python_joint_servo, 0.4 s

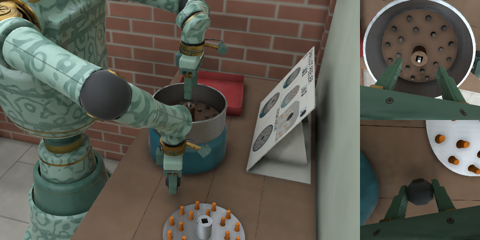R joints 92 24 -128 98 -118 61 -132, 422 -137 50, 0 0 -100, 25 -97 0, 42. L joints 77 26 -76 110 120 -127 126, 415 77 232, 0 1 -100, 1 -100 -1, 63. Torso joints 342. Base. Camera 640 -906 803, -21 80 -56, 96 26 2
right.servo_j([1.602, 0.426, -2.228, 1.710, -2.066, 1.059, -2.296])
right.gripper.move(0.042)
left.servo_j([1.343, 0.449, -1.318, 1.924, 2.090, -2.212, 2.202])
left.gripper.move(0.063)
torso.move(0.342)
base.move(0.000, 0.000, 0.000)

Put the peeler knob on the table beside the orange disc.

right.servo_j([1.573, 0.415, -2.231, 1.677, -2.073, 1.042, -2.297])
right.gripper.move(0.032)
left.servo_j([1.298, 0.449, -1.319, 1.920, 2.031, -2.193, 2.177])
